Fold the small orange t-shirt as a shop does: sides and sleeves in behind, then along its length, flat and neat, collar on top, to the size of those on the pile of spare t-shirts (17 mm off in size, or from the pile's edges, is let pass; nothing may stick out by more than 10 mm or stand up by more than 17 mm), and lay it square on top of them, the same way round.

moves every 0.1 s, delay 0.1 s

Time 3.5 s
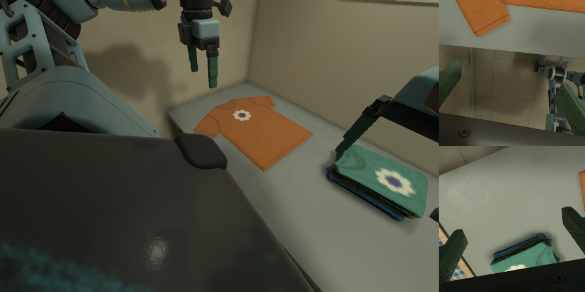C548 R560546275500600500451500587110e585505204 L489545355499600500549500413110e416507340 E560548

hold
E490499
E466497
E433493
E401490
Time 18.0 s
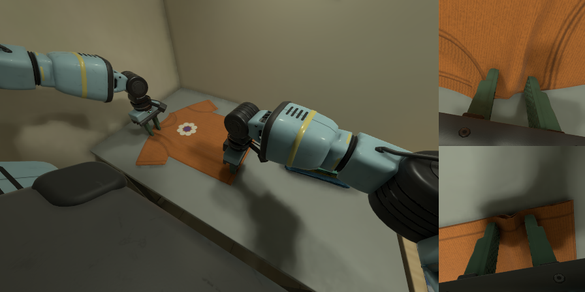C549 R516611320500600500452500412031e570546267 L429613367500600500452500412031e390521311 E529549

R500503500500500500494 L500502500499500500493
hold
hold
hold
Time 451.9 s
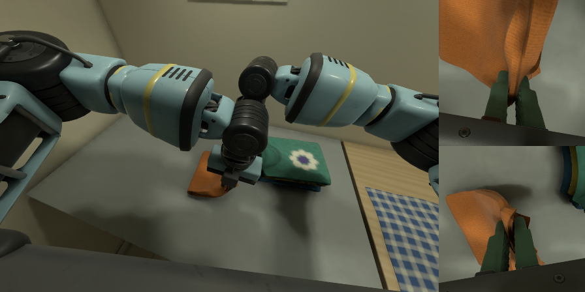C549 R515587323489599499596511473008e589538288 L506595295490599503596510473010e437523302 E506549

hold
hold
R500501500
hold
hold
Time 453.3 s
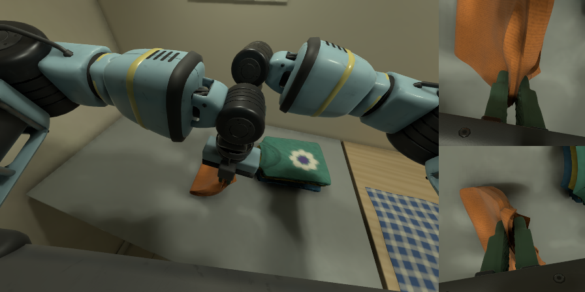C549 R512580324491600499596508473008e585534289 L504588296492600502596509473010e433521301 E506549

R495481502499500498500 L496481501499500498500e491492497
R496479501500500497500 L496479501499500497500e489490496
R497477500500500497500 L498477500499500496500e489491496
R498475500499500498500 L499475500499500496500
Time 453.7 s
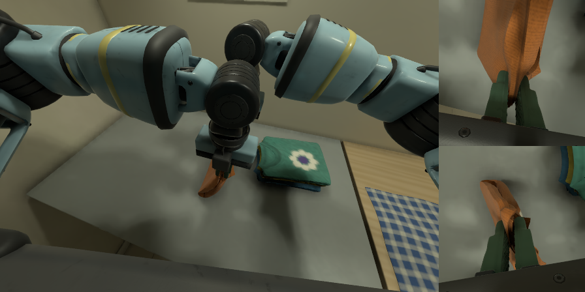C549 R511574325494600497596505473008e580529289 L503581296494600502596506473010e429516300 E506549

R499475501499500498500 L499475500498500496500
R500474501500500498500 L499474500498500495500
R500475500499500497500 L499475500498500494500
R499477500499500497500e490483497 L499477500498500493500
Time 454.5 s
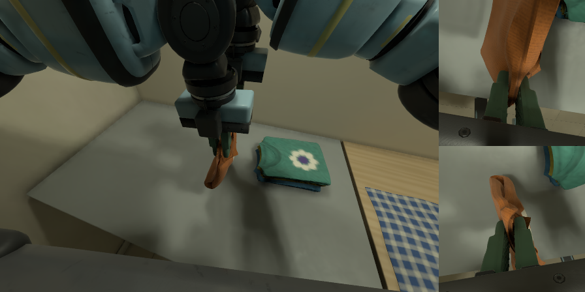C549 R511553325502600495596496473008e572515287 L503560297512599497596488473010e420512297 E506549

R521490513498500495500e497486495 L521490513497500491500
R524491513498500494500e497485494 L524491513498500491500
R524493512499500494500e497487495 L525494512498500491500
R523495511499500494500e498493497 L524496510498500492500
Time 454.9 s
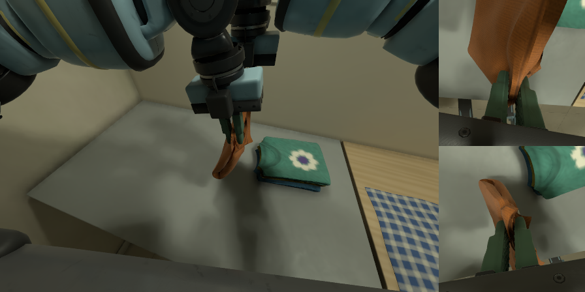C549 R519548330510599492596488473008e570509285 L511556302524597493593475474010e422514298 E506549

R522497510499500495500e500497499 L523497509499500493500
R522500508499499495500e502498499 L522499507499499493500
R522501507499499495500e503496498 L522501506499499494500
R521500506499499495500e503494496 L522500506499499494500
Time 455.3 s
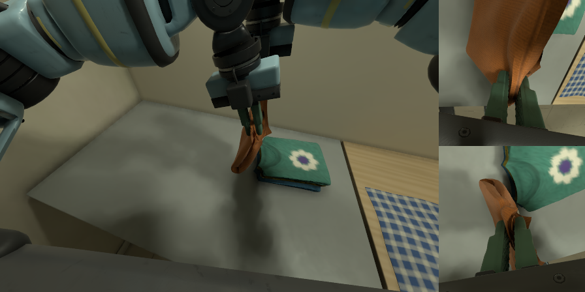C549 R529547335518598491595481474008e571507284 L521554306535593491590464475010e427517300 E506549

R521499506500499495500e504495497 L523500505499499494500
R522500505499498495500e505500499 L523501505499498495500
R523500505499498496500e506499499 L524499504499498495500
R523500505499498496500 L524499504499498495500
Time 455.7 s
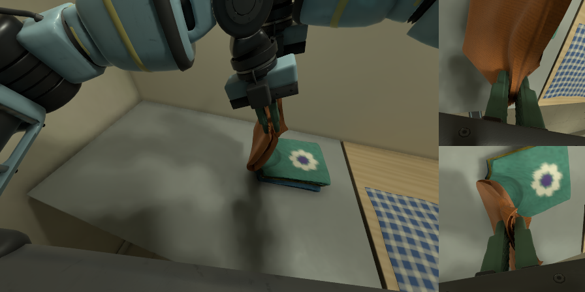C549 R538547337525596490593473476008e572505284 L531555309542590490587457478010e434519301 E506549

R522499504499498496500 L524499503499498495500
R522500503499498496500 L524500502499497495500
R523500503499498495500 L525501502499497495500e515500499
R522500502499498495500 L525500502499498495500e516500499
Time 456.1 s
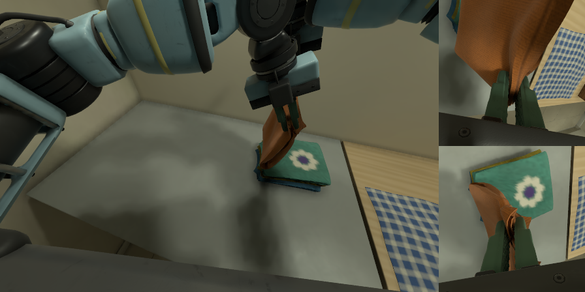C549 R548547339531595489592468480008e576505283 L542554310548587490585451481009e441521302 E506549

R522499502500498496500e508494496 L524499501500498495500
R523499501499498496500e507491494 L524500500500498495500
R523501500499499495500e507494495 L524501499499499495500
R522499500500500495500e509496496 L523499499499499494500
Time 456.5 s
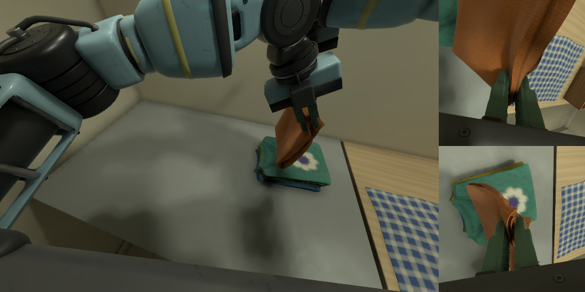C549 R558547340537592488591462483008e579503281 L552554311554583491582445484009e448522301 E506549

R522500499499500495500e509499497 L523500498499499493500
R522501498499499495500e510499497 L523501498499500493500
R523501497499499495500e511499497 L523501497499500494500
R523500497499500495500e511499496 L523500497499500493500
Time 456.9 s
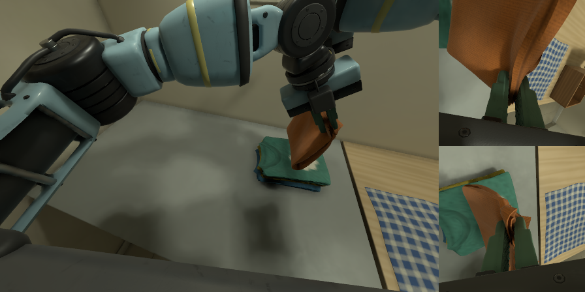C549 R568547339544589488588455484008e583503280 L563555310562578490577438486009e454525301 E506549

R523501497499500495500e510499496 L524501496499500493500
R523501497499500495500 L523502497499500493500
R522502496499500495500 L522502496498500493500
R522502496499500494500 L522502496498500492500
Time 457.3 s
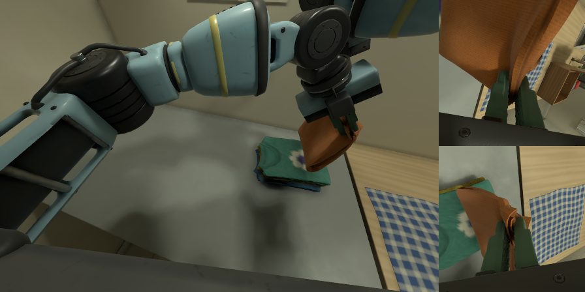C549 R577547338549586487585449485008e588502278 L572555309568573489571431486009e461528300 E506549

R520502496499500495500 L520502496499499493500
R519502496500500496500 L518503495499500494500
R517502496500500496500 L516502496499500494500
R515502497499500496500 L515502496499500494500
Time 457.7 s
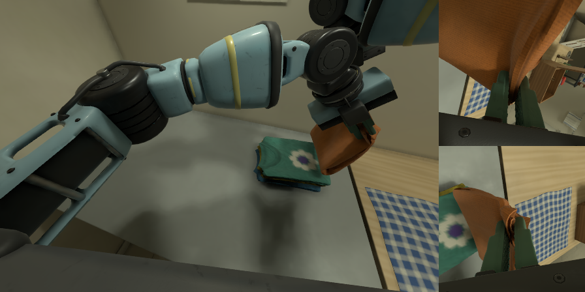C549 R586548336556582486581443485008e593503276 L581556307575565488564424488009e466533299 E506549

R511502497499500497500 L512501497499500495500
R510502497499500497500e503497497 L510501497499500496500
R508501498 L508501498499500497500
R506500499500500499500 L505501498
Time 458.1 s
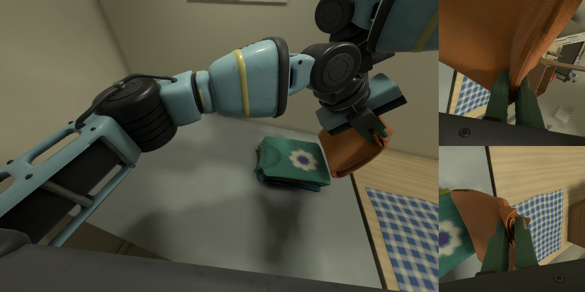C549 R593550335560578485577438486008e595502275 L587557305580559487558419489009e469537298 E506549

R504500499500500499500 L503501499500500499500
hold
hold
hold
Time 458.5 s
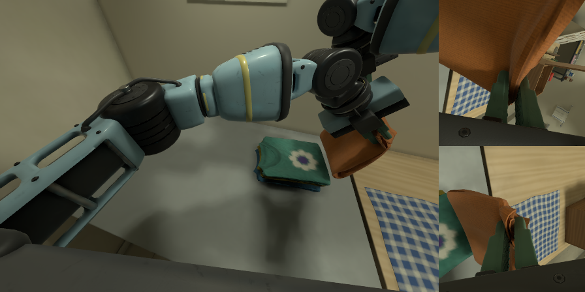C549 R594550334561578485577437486008e596502275 L589558305581557487556418489009e470538297 E506549

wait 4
R501500500 L501500499499500499500
R503501499 L503501498499500497500
R505503498 L506502498499500496500
R507504497 L507504497499500496500
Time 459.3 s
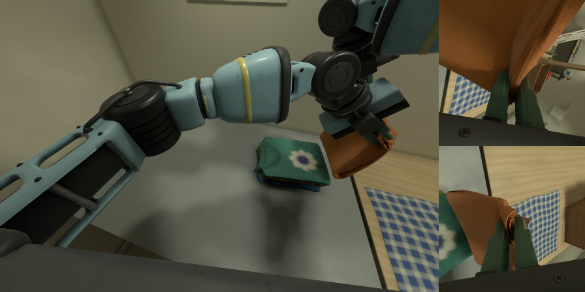C549 R595550334561578485577437486008e597502274 L590558305582555487554417490009e470538297 E506549

R507504497 L507505497499500496500
R506506497 L506507497500500496500
R503508499 L503509499
R501511500 L501511500
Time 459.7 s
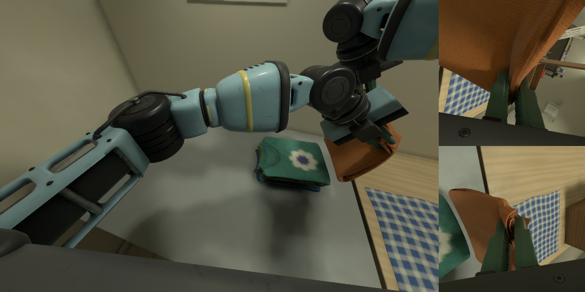C549 R598552333561578485577437486008e599503273 L592560304585551486550414491009e471542297 E506549

R501513500 L500513501e498506500
R501514500 L500514500e499504501
R500512500 L500513500
R499510500 L499510500
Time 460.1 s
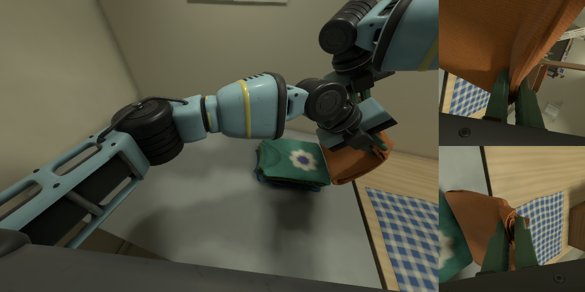C549 R598557333561578484576437486008e601505274 L593565303585551486550414491009e471545297 E506549

R496506501 L496506501
R492504502 L493505501500500501500
R488503502 L490504502500500502500
R486503502500500501500e491498504 L487503502500500503500
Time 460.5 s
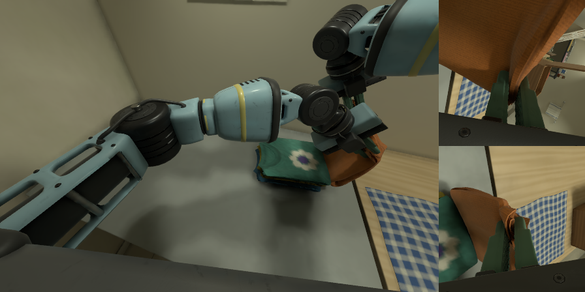C549 R596560333561578485576437486008e600507275 L591569304585552486551414490009e469546298 E506549

R486503503 L487502503500500503500
R486502503 L488502502500500502500
R487504502 L489504502500500502500
R488504502 L490504501500500502500
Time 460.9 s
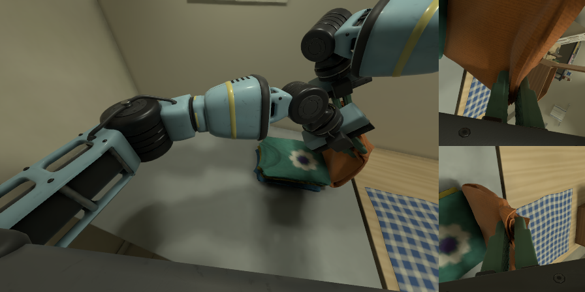C549 R590562334560578485577438486008e596507277 L585570305583555487554416490009e465545299 E506549

R489505502500500501500 L490504502501500502500
R488506502 L490505502
R488506502 L491505502500500502500
R489506503 L491506502500500502500
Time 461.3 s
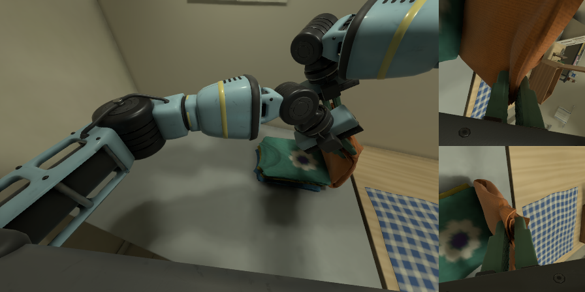C549 R584564335560579485578438486008e593508279 L581572306581557487556418490009e461545301 E506549

R490507502501500501500 L492505501500500502500
R490507502 L491506502500500502500
R490507502500500501500 L491506502501500503500
R490507502500500501500 L491507501501500503500
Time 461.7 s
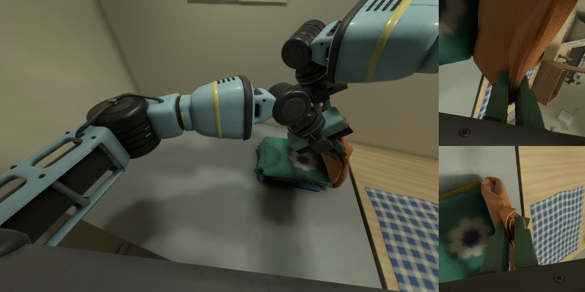C549 R580567336559579485578439486008e590510281 L577575306579560488559420489009e458545301 E506549

R490508502500500502500 L492506501500500503500
R490508502e493502503 L492506502500500503500
R491508501500500502500 L493507502
R492506501501500502500 L493507501501500502500e495497501
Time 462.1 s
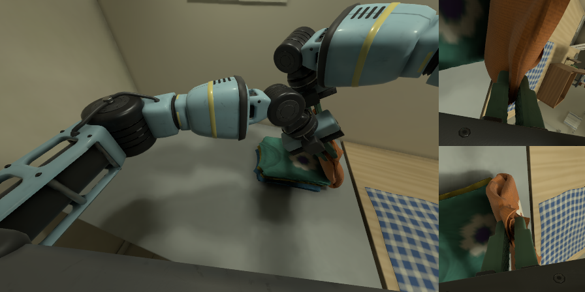C549 R576571337557581485580441486008e588512283 L573578307576564488563423489009e456545302 E506549

R493506501 L494506501501500503500e497495501
R494505501500500501500 L496504501e500496501
R496504501500500501500 L497504501500500502500e499500500
R497502501 L497502501e499500500
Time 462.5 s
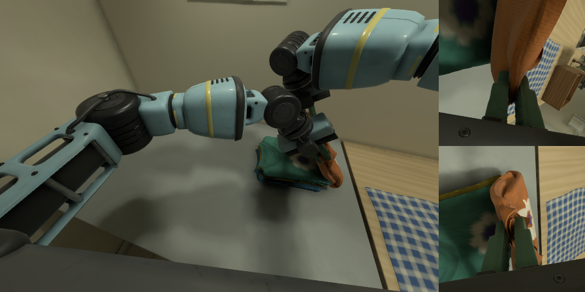C549 R573573337555582485581443485008e586513284 L571580307574566489565425488009e454544302 E506549

R499502501500500501500
hold
R500500500
hold
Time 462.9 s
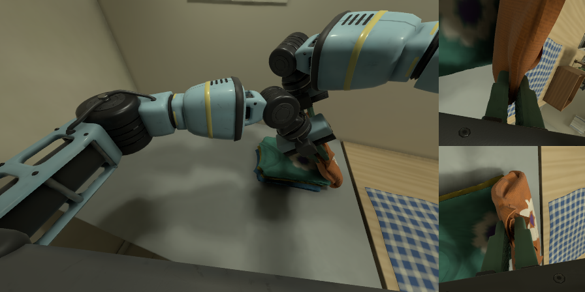C549 R573574337555583485581444485008e586514284 L570581308574567489566425488009e454544302 E506549

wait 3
R499501500 L499501500
R498502500 L498502500500500501500
R496503501501500501500 L497503500
R495504501 L496503501500500502500
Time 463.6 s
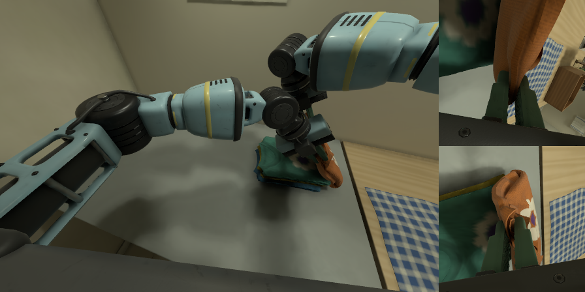C549 R572574337555583485581444485008e586514284 L570581308573567489566426488009e454544302 E506549

R494505501500500502500 L495504501500500502500
R493506502500500502500 L495504501501500502500
R493507502500500502500 L494505501501500503500
R492507501500500502500 L494505501500500503500
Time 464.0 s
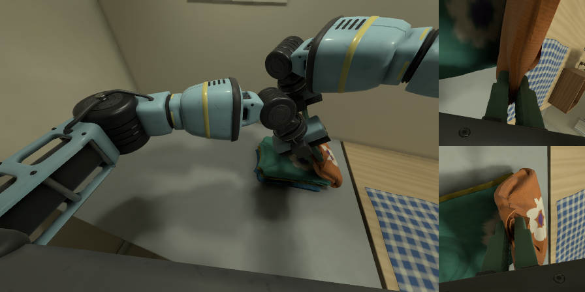C549 R569577338552584486583446485008e585515285 L568583308571569489568428487009e453544303 E506549

R492507501501500502500 L494506501500500503500
R492507502501500502500 L494506501
R492507501500500502500 L495505501501500502500
R493507501500500502500 L495506501501500503500
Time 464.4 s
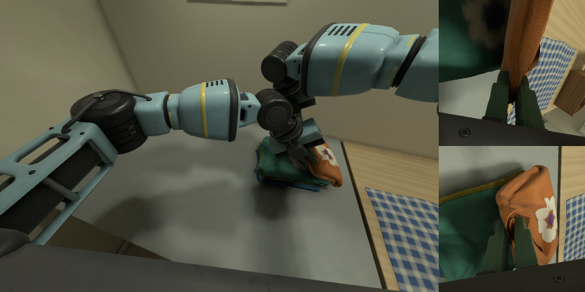C549 R566580339550586487584448484008e584517286 L565585308569572489571430487009e451544303 E506549

R494508501501500502500 L494506501500500503500
R494508502501500502500 L494506501500500503500
R493508502500499502500 L494506501501500503500
R493508501500500502500 L495506501501500503500
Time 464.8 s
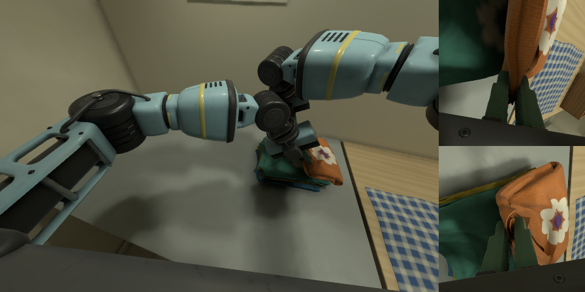C549 R563583339547587487586451484008e583519287 L563588309566575490574434487009e451544303 E506549

R493508501501500502500 L495506501500500503500
R494508501501500503500e497501502 L496506501500501503500
R494509501 L495507501501501503500
R494508501500500502500 L495507501501500503500
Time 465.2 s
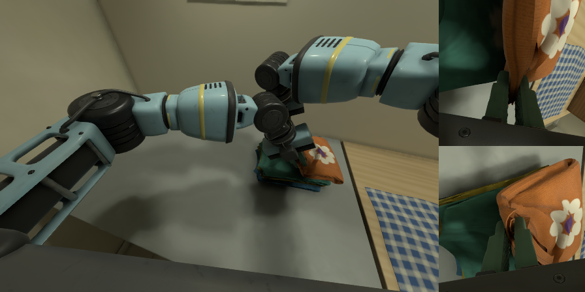C549 R560587340544589488587454484008e582521287 L561591309563577490576437486009e450544303 E506549

R493508501500500502500 L495506501
R494508502501500502500 L495506501500500503500
R494509502501500502500 L494507501500500503500e498496500
R493508501501500503500 L494506501501500503500
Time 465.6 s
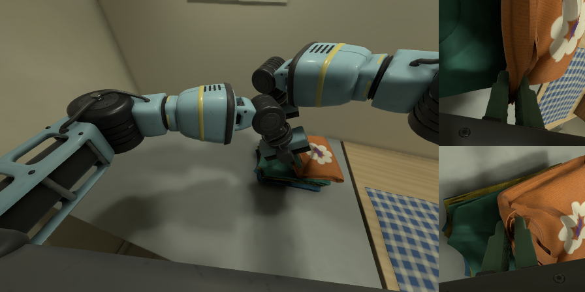C549 R557591340542590488589457483008e581523288 L558593310560580491578440486009e450544303 E506549

R493507501 L494505501
R493507502500499502500 L494506501500500502500
R493506502500499502500 L494505501500500502500
R494505501500500502500 L495504501500500502500
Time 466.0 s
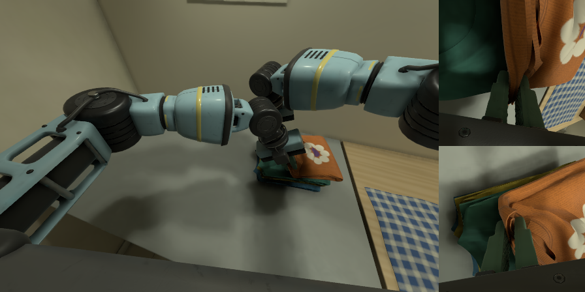C549 R555594341539591488590459484008e580525289 L556596310558581491580442485009e449543303 E506549

R496504501 L496503501500500502500
R497504501501500501500 L497503500
hold
R499502501500500501500 L499502500
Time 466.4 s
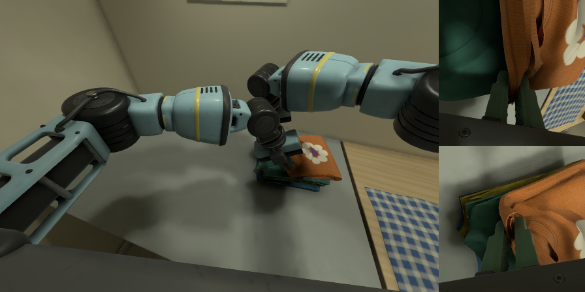C549 R553595341538592489590460483009e579526289 L555597311557582491581443485009e448543304 E506549

hold
hold
L499502500
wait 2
L498502500
R499502500
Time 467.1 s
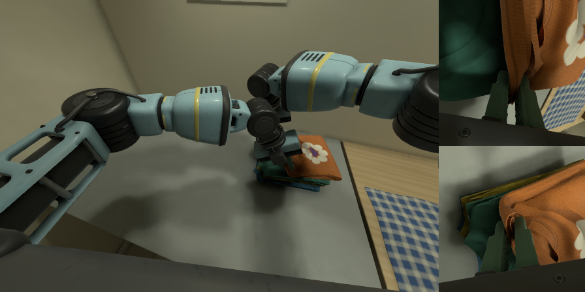C549 R553595341538592489590461483009e579526289 L554597311557582491581443485009e447544304 E506549

R498503500 L497503501
R498503501 L496503501
R498504501 L496503501
R498504501 L496504501
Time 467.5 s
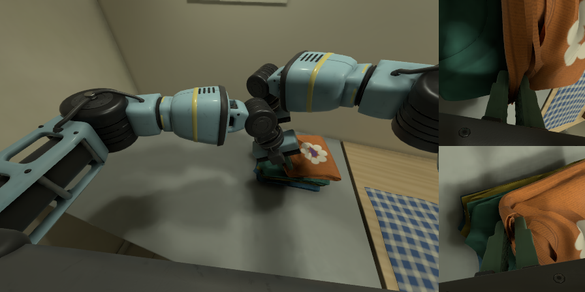C549 R552595341538592489590460483009e578526289 L553597311557582491580442485009e447544304 E506549

R498504501 L496504501
R498504501 L495504501
R498504501 L495504501
R497505501 L495504501
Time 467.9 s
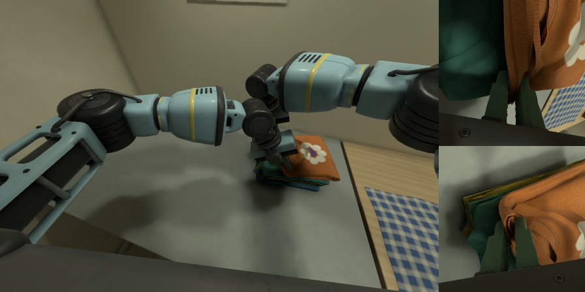C549 R552596341538592489590460483009e578527290 L552597311557581491580442485010e445544304 E506549

R497505501500500501495 L496505501
R498505500500499501495 L497505501
hold
L498504501
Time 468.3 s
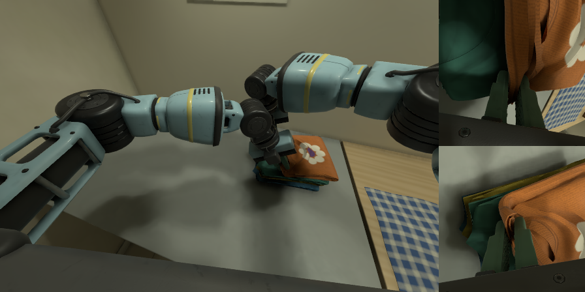C549 R551596342539592489590460483008e577527290 L551597311557581491580442485010e444544304 E506549

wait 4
R499504501500500503500 L498504501501500504500
R499503501500500504500 L498502500501500506500
R499501500501500506500 L499501500502500508500
R499500500501500507500 L499500501502500510500
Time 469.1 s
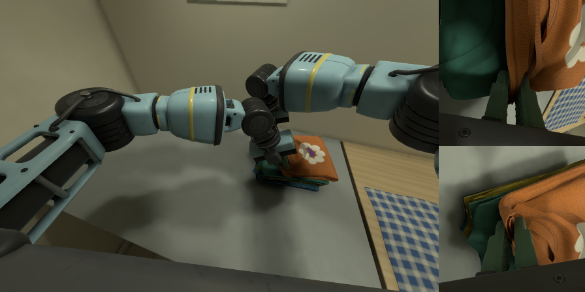C549 R551596342537592489591462483008e578527290 L551597311555583492582444485010e445543304 E506549

R500499500502499508500 L499500501502500511500
R500499500502499509500 L499500500502500511500
R500499500502500509500 L499500500503500511500
R500500501501500509500e514498495 L499500500503500511505
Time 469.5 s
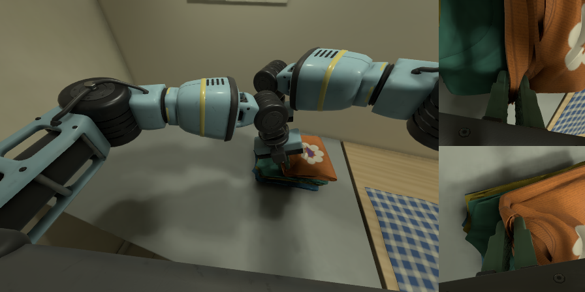C549 R551595341529595492594470483007e584526288 L551596311545589494588455484009e451538303 E506549

R499501501501500509500 L499501500502500512500
R499501501502500508504 L498501500502500511510
R499501500502500508500 L498501499502500511500
R498500500501500508506 L499500500502500510497e519488493
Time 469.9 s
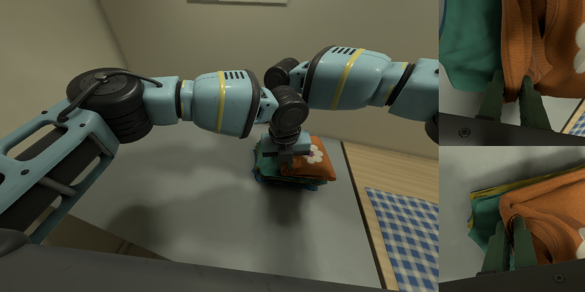C549 R551594341515599494597484482011e590526286 L550596311529596497594471483020e459534301 E506549

R498500500501500508500 L499500500502500509500
R499500500501500508509 L497500500502500509510
R497500501501500507500 L496500501502500509500
R495500501501500507509 L495500501502500508517
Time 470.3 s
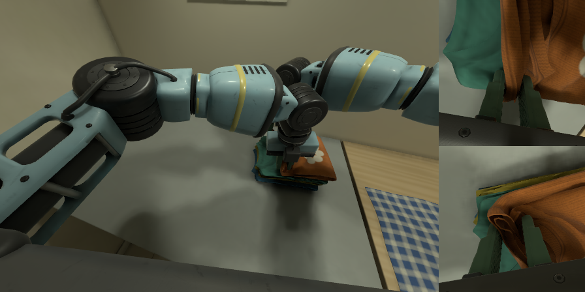C549 R550594341503600496598496482026e595527284 L550596311515599500597486482018e466530298 E506549

R494500501501500506500 L494500501501500507500
R494500501501500505505 L494500501501500506505e505503498
R495500501501500504500 L495500501501500505500e503505499
R496500501501500503500 L496501501e502507501
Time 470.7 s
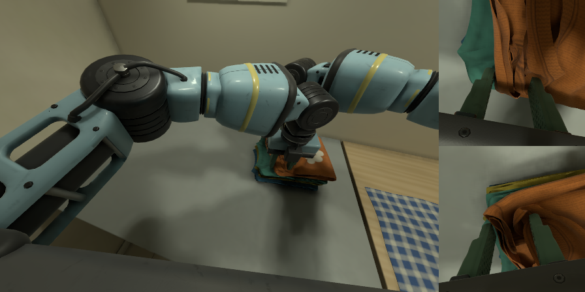C549 R548594342495600497598505482040e598529283 L547596312504600502598497482040e470530297 E506549

L498501500500500502500
R499499501500500501500
hold
hold
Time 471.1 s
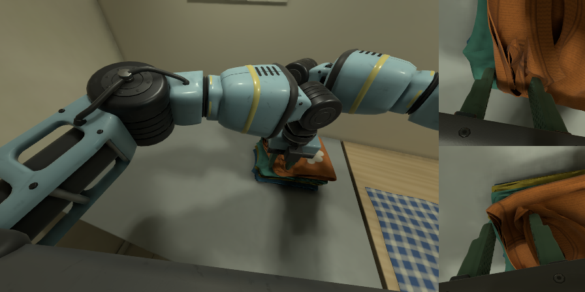C549 R547594342492600498598508482040e598529283 L546596312501600503598500482040e471531297 E506549

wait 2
R499500500 L498501501
R498500500500500501503 L496501501500500501503
R496500501 L495500501
R495500501500500501503 L494500501501500502504
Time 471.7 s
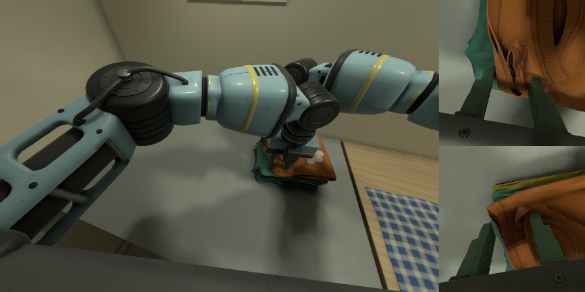C549 R546594342491600498598509482043e598529283 L545596312500600503598500482042e470531297 E506549

R493500501501500502500 L492500502
R493500501501500502503 L490500502500500502503
R492500502500500502500 L488499503500500502500
R490500502500500502500e495499502 L488500502500500502500
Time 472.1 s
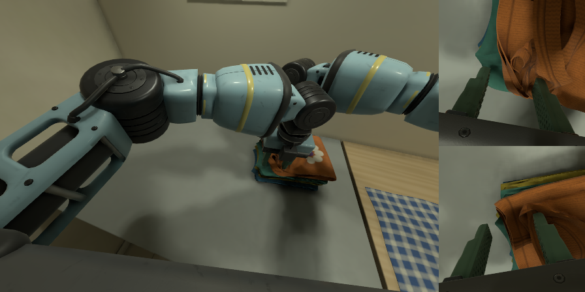C549 R544594343489599499598511482049e598530284 L542596313498600503598503482050e468530298 E506549

R490500502500500502500e495499502 L487500502500500502500
R491499502501500502500e496500502 L487500502501500502500
R491500502e495499502 L488500503501500502500
R491500502500500501500 L488500503
